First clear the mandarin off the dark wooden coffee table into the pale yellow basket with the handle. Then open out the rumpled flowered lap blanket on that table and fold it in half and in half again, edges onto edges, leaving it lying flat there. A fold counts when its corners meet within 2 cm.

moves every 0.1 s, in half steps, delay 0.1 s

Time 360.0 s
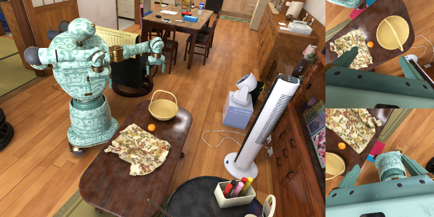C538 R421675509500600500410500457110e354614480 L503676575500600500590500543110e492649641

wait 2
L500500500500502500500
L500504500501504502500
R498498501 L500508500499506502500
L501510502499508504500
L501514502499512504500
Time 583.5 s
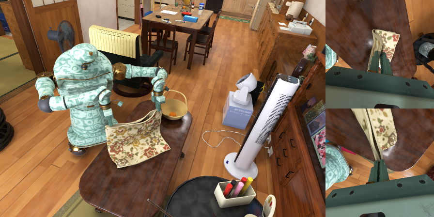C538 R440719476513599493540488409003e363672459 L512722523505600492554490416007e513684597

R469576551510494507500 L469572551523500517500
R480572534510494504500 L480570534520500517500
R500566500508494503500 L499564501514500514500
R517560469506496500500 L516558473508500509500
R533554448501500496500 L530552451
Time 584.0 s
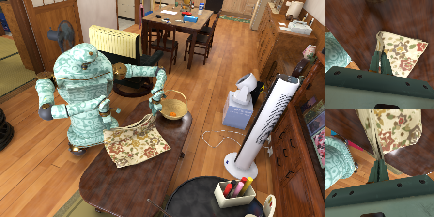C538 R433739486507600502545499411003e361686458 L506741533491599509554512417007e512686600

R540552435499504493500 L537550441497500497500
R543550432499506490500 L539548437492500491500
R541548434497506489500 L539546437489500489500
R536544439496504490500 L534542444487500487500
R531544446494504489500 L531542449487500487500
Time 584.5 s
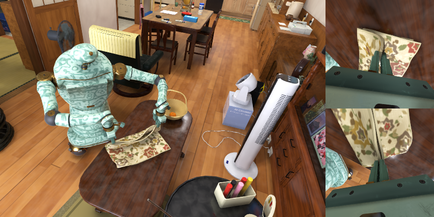C538 R444754470513599503542498409003e364698462 L516755517493600506554509416007e513698585

R530542454494506489500 L529540455486500489500e494522477
R527540456494506489500 L526538461487500490500
R521532465496504490500 L520530466489500491500
R516524473496504493500 L514524475490500493500
R509512486 L509510486
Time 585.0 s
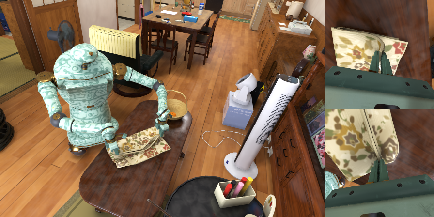C538 R452766458521598500538491408003e367706466 L523767506502600497554496416007e511705579

hold
hold
L500498500
R500498500
hold
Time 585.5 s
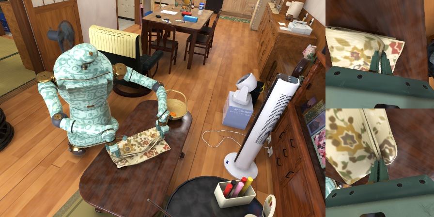C538 R453768456523597498537490408003e368706467 L524769504503600494554493416007e511706578

hold
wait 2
R499474501 L499476504499500499500
R497448506499500501500 L497450506
R496424510497500506500 L497426508497500497500
R496414513497500506500 L496416510
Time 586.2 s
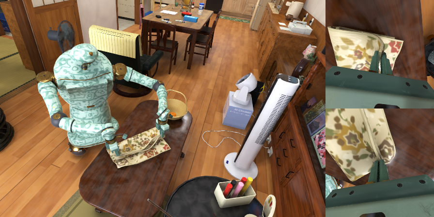C538 R453762456523597498537489408003e368704466 L524764505504600494554492416007e511704579

R496406513497500506500 L497410511497500497500
R494400508497500506500 L497402508496500499500
R497396506496502504500 L499398504496500499500
R501394501494502500500 L501396499497500497500
R503394497493500499500 L503396494497500497500
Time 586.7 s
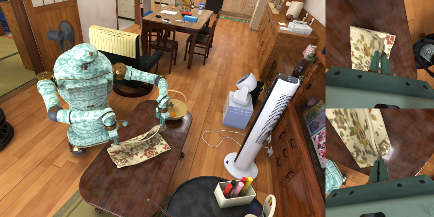C538 R452737458518598495537488408003e369689463 L523739507506599490554488416007e514694583

R501394496492500497500 L504396493494500497500
R503394497492502497500 L506396492494500497500
R503396497492502497500 L506396492494500497500
R504406496490502496500 L504406493496500496500
R501412496490502496500 L503412497496500496500
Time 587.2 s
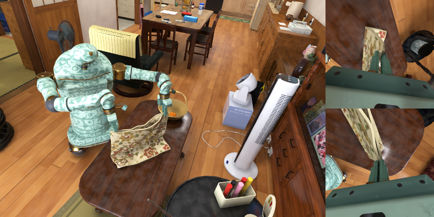C538 R452709457520597487536481409003e370672464 L524711505509599486553483417007e515685578

R500418497492502497500 L501418499
R500428500493500496500 L501428499497500497500
R500442503494500497500 L499442501e497460497
R496456504496500499500 L496456504e497462506
R494472508 L497470508499500499500e499476507
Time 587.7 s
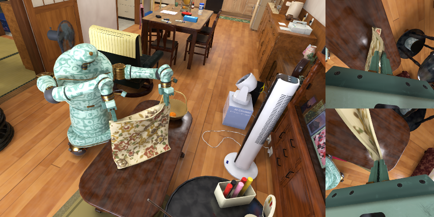C538 R453689457523595481534474410003e371660467 L525691504511598483553480417007e515674575

R494484506 L496484507e500490508
R497492503 L496494504e500496506
L497496503
hold
hold
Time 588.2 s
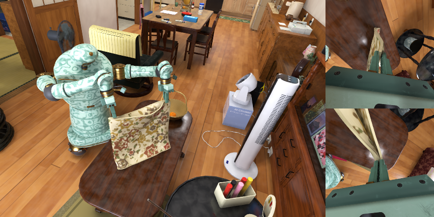C538 R452685458523595480534473410003e371657468 L524687505511598483553479418007e514671576

hold
hold
hold
hold
hold
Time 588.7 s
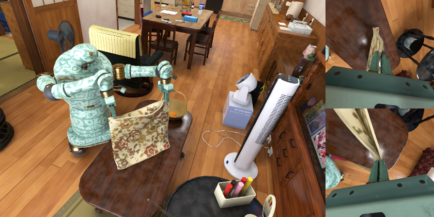C538 R452685458523595480534473410003e371657468 L524687505511598483553479418007e514671576

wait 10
R496488507 L497488506
R490478513 L494478511499500499500
R487470518 L489468517496498499500e498480518
R486468523 L486464523494500497500e497474525
R481466530497502500500 L484464530496500496500e498480530
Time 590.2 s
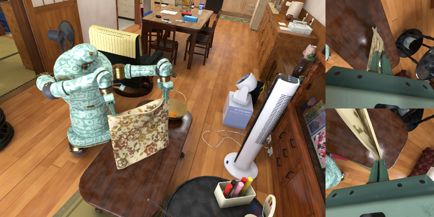C538 R451681460523595480534473410003e370655468 L523684507512598481553478418007e514668578

R474466539e492482500 L479464538496500496500e497482534
R470472544496500499500e475470497 L474470542494500497500e495490541
R469478548496500499500 L471476548493500496500
R464484552496500499500 L469482554493500496500
R464488555496500499500 L467488555494500497500
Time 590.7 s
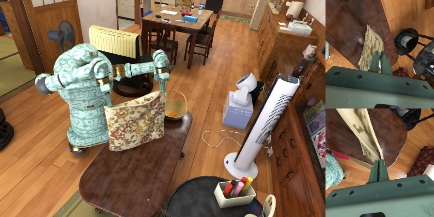C538 R444674470524594477533470411003e364647468 L517676517516596476552472419007e513665588

R464494552 L467494552494500497500
R469498548497502500500 L471496548
R476498538 L477496539497500497500
R480498528497500500500 L483498531e493504527
R489498517 L490498518e494496517
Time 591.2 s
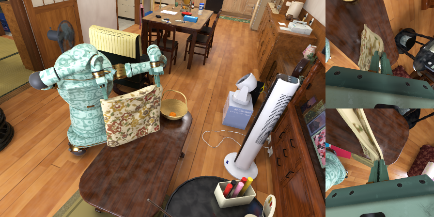C538 R436673483525593474532466412003e357640468 L509675530518594471551466421007e512668599

hold
R499498501
hold
hold
hold
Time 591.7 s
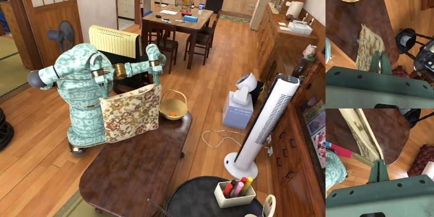C538 R434673485525593474532466412003e356639468 L507675532518594471551466421007e511667602

hold
R499496501
hold
hold
hold
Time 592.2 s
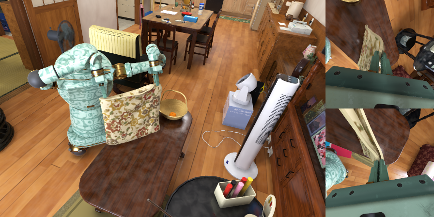C538 R434672485525593474532466412003e356639468 L508675532518594471551466421007e511667602

hold
hold
hold
hold
hold
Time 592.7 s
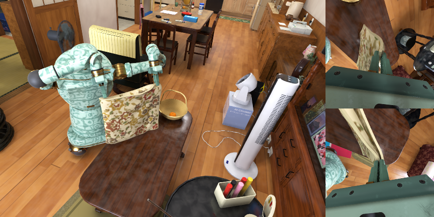C538 R434673485525593474532466412003e356639468 L508675532518594471551466421007e511667602

hold
hold
hold
hold
hold
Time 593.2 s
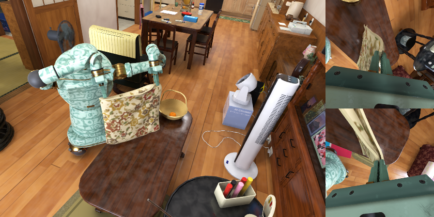C538 R434673485525593474532466412003e356639468 L508675532518594471551466421007e511667602

hold
hold
hold
hold
hold
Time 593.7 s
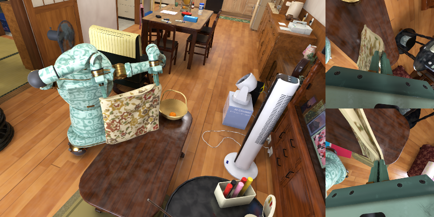C538 R434673485525593474532466412003e356639468 L508675532518594471551466421007e511667602

hold
hold
hold
hold
hold
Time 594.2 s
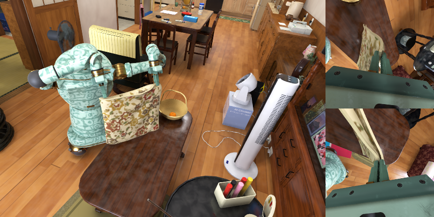C538 R434673485525593474532466412003e356639468 L508675532518594471551466421007e511667602

hold
hold
hold
hold
hold
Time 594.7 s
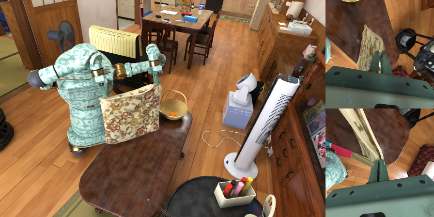C538 R434673485525593474532466412003e356639468 L508675532518594471551466421007e511667602

hold
hold
hold
hold
hold
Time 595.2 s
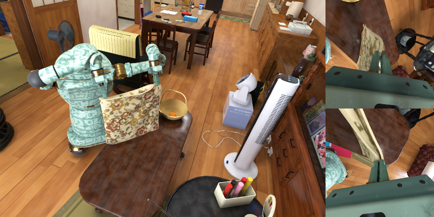C538 R434673485525593474532466412003e356639468 L508675532518594471551466421007e511667602

hold
hold
hold
hold
R509510486499500499500 L509510486497500497500
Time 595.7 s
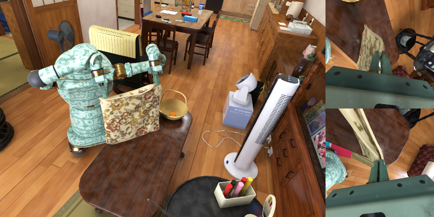C538 R434673485525593474532466412003e356639468 L508675532518594471551466421007e511667602

R519524468496500499500 L520526469494500497500
R529536452496502499500 L529538455493500496500
R531540446494502497500e520552480 L531544449492500494500e500508497
R531542446494500497500 L531544449492500494500
R529542449493500499500 L529542452489500494500
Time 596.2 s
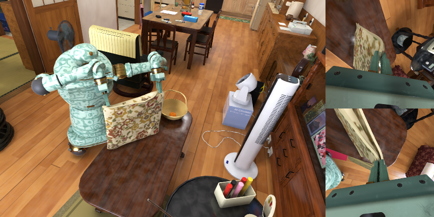C538 R441681474526592471531463412003e360647465 L514684521521592467550461423007e512669601

R527542456493502499500 L526542458492500494500
R523542461493502496500e511522497 L523542463492500494500e506524489
R520544463e510544490 L521542465
R519540468496500499500 L520542469496500499500
R516538473496500499500 L516534473
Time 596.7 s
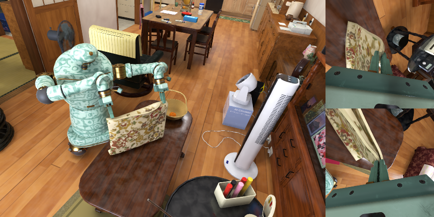C538 R448693463528590468530460414003e364659462 L521696511525589462549455425007e513674598

R511528480 L511526480497500497500
R506514489 L506512489
L503502497
hold
hold
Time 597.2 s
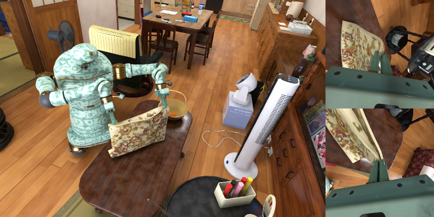C538 R450698459528590466530458414003e365665462 L524701507526588461548453426007e513675596

hold
R499498501
hold
hold
hold
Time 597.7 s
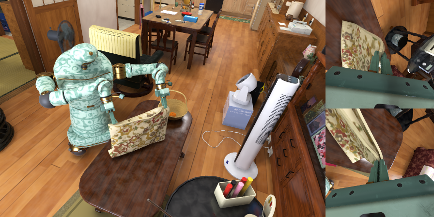C538 R450699459528590466530458414003e365665462 L524701507526588461548453426007e513675596

hold
hold
hold
hold
hold
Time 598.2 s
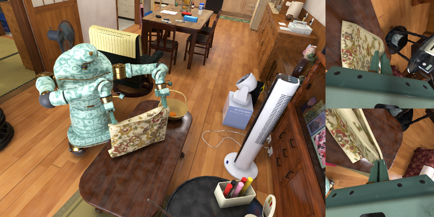C538 R450699459528590466530458414003e365665462 L524701507526588461548453426007e513675596

hold
hold
hold
hold
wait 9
R503514492500502500500 L504514490500502500500
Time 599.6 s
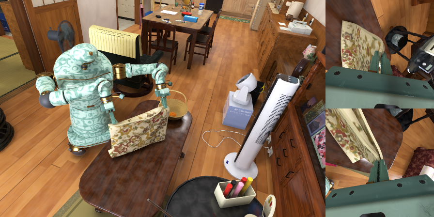C538 R450699459528590466530458414003e365665462 L524701507526588461548453426007e513675596

R506530483500504500500 L509530477500504500500
R510548473497506500500 L514548466501506501500
R513556468497508500500 L517556461501508501500
R514560466499508499500 L519562456500508500500
R516562465497506497500 L520564452499506499500
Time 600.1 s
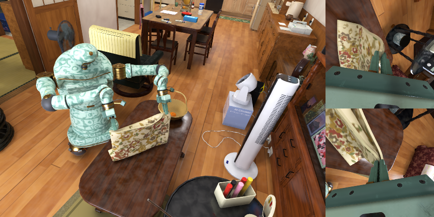C538 R453708454526590465526458413003e367672462 L527711500523589461545455423007e514676592

R514562463496504499500 L522562451
R516564462493502499500 L522562451
R516564462492502497500 L522562453
R516562468493500496500 L520560458496500499500
R511560475494500497500 L514560466494500497500e499516473
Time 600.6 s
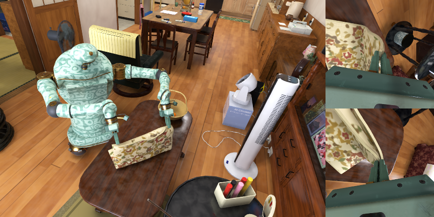C538 R457726443526588460523455414003e370684463 L533728487522589460543455422007e515681580

R506558486493500499500 L509558480
R496552507 L497552503
R487550527 L487548524
R477548542503500500500 L480544539
R470546552504500501500 L474544548
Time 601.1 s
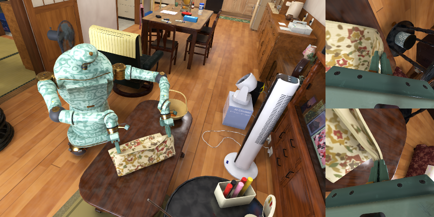C538 R458742442528586457522451416003e370693464 L534744484523588458543452423007e515686578

R467544558506500503500 L470542555501502501500
R467542561506500503500e480518494 L469540559
R469542559506500503500 L470538558503500503500
R470540555506500503500 L471538554504500501500
R471542551506500503500 L474538548504500501500
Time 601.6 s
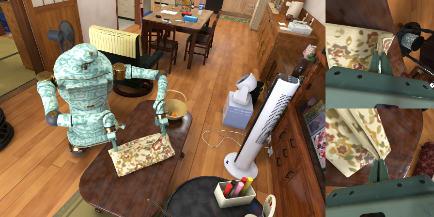C538 R450754457527588461523455414003e364700462 L526756498522589459543454422007e514687590

R473540546506500503500 L476538547
R476540547507500501500 L477536545504500501500
R477538542507498501500 L479534541
R481532535506498503500 L483528534501500501500
R486522525 L486522525501500501500
